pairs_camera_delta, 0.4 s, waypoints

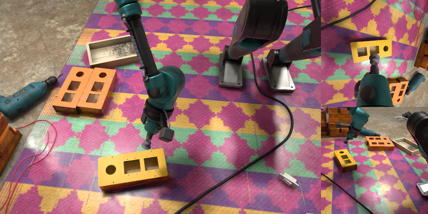R -37 101 610, -29 85 45, -86 -2 -51, 40. Camera 723, -1 -60 -80

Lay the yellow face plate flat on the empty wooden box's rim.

done
